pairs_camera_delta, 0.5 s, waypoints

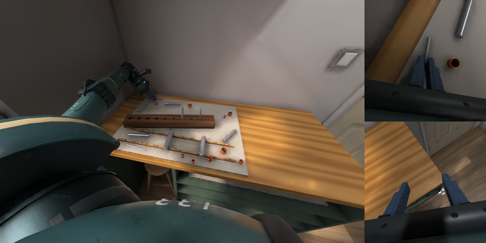R 540 83 184, 37 22 90, 82 38 -43, 60. L -173 -148 756, 57 58 58, 7 67 -74, 6. Base. Head 35 42. Camera 418, 0 -74 -67

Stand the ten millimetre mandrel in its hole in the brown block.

R: position x=+0 y=+0 z=+0 | L: position x=+41 y=-22 z=-27 rotation rx=+3.5 ry=-4.1 rz=+0.5 grip=-6
